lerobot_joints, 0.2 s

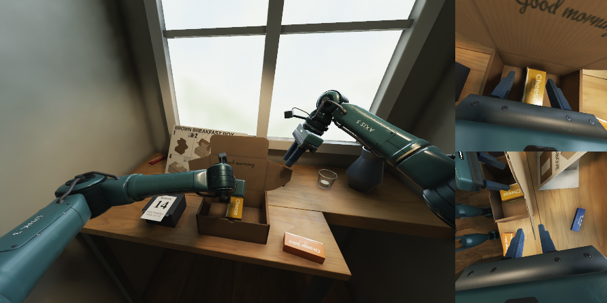R joints 90 22 -66 55 -84 96 -55, 599 -114 1162, 0 40 -92, 100 0 0, 30. L joints 76 30 -81 110 -140 86 77, 533 78 1047, 64 -1 -77, -1 -100 1, 64. Torso joints 472. Base. Camera 119 15 1429, 87 15 -46, 17 -99 0
{"right_j1.pos": 90.2, "right_j2.pos": 21.8, "right_j3.pos": -66.0, "right_j4.pos": 55.2, "right_j5.pos": -84.1, "right_j6.pos": 96.4, "right_j7.pos": -54.5, "right_grip.pos": 27, "left_j1.pos": 75.6, "left_j2.pos": 30.5, "left_j3.pos": -81.2, "left_j4.pos": 110.0, "left_j5.pos": -139.9, "left_j6.pos": 86.1, "left_j7.pos": 77.1, "left_grip.pos": 58, "t1.pos": 472.4, "forward.pos": 0.0, "left.pos": 0.0, "turn_left.pos": 0.0}

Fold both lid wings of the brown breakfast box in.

{"right_j1.pos": 90.2, "right_j2.pos": 21.7, "right_j3.pos": -66.0, "right_j4.pos": 55.1, "right_j5.pos": -84.1, "right_j6.pos": 96.4, "right_j7.pos": -54.5, "right_grip.pos": 27, "left_j1.pos": 78.5, "left_j2.pos": 37.4, "left_j3.pos": -78.2, "left_j4.pos": 113.5, "left_j5.pos": -132.0, "left_j6.pos": 82.9, "left_j7.pos": 66.4, "left_grip.pos": 28, "t1.pos": 472.3, "forward.pos": 0.0, "left.pos": 0.2, "turn_left.pos": 0.0}
